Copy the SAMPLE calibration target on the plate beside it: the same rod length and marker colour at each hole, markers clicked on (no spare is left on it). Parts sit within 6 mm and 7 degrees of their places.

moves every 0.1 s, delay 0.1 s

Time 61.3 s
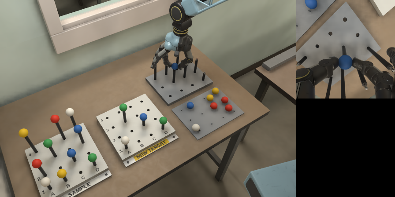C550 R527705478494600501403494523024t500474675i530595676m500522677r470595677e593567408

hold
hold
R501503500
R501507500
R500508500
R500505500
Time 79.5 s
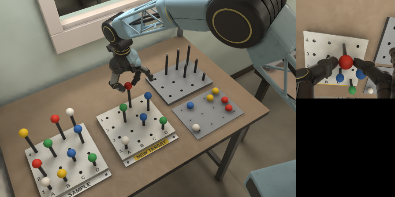C550 R475695438503600504580495560033t500471676i530601674m500527677r470597675e544568365

Ri500515489r500516489
Ri500511491r500513490
Ri500507494r500510493
Rr500506495
R500497500r500503498
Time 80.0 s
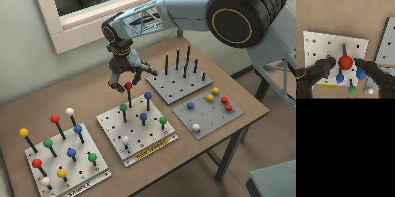C550 R475695438503600504580495560040t500467676i530622659m500531677r470621660e544568365

R500491500i500501499
R503482500500501500500r500504496
R510471502500502500500r500502498
R521469505500503500500t500498500m500502500r500502498
R537481509500504500500r500503497
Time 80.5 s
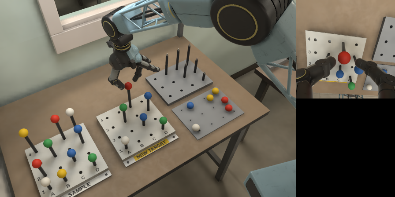C550 R477688439503600504581495559040t500467676i530624657m500531677r470623659e546564364

R549497512500506499500
R553507513499507499500
R554511512499508499500
R554513512500508499500
R553514512500508499500
